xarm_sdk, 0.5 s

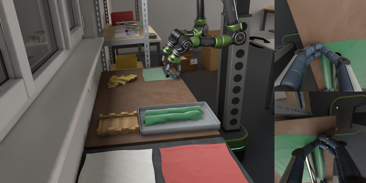R 368 -4 818, 0 1 -100, -100 -1 0, 0, tips 0 -7 146, 12 5 147, -12 4 147. L 371 234 817, 1 0 -100, 97 -25 0, 0, tips 0 10 145, 12 -2 147, -12 -3 147. Base. Camera 670 1746 1370, -3 -92 -39, -100 6 -7
right.set_servo_cartesian([368.3, -3.8, 817.8, -179.8, 0.4, -89.4])
right.set_gripper_position(0)
right.move_thumb(0.0, -7.3, 146.2)
right.move_index(11.5, 4.5, 147.1)
right.move_middle(-11.5, 3.5, 147.4)
left.set_servo_cartesian([370.9, 234.1, 817.2, 179.7, -0.3, 75.3])
left.set_gripper_position(0)
left.move_thumb(0.0, 9.7, 145.5)
left.move_index(11.5, -2.4, 147.2)
left.move_middle(-11.5, -3.2, 146.7)
base.move(0.0, 0.0, 0.0)

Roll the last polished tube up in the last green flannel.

right.set_servo_cartesian([368.4, -4.8, 813.8, -180.0, 0.2, -89.4])
right.move_thumb(0.0, 24.7, 125.2)
right.move_index(11.5, -19.5, 133.1)
right.move_middle(-11.5, -20.5, 132.4)
left.set_servo_cartesian([371.7, 234.8, 811.6, 180.0, -0.2, 75.3])
left.move_thumb(0.0, -19.9, 127.2)
left.move_index(11.5, 21.6, 132.9)
left.move_middle(-11.5, 18.1, 133.3)
base.move(0.1, 0.2, 0.0)
